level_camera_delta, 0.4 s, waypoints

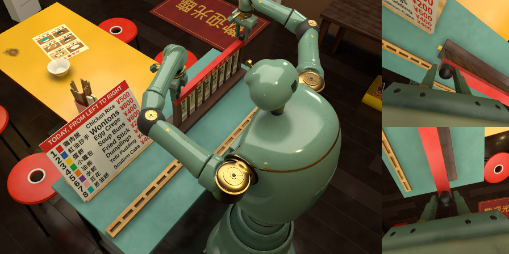R 244 1086 1335, 1 100 0, -78 1 63, 40. L -55 1085 969, -1 100 0, 37 0 93, 40. Base. Camera 2119, 0 80 60, 100 -1 0

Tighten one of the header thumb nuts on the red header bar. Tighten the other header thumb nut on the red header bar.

R500500500499411500500 L499499501500402499500 B500500500
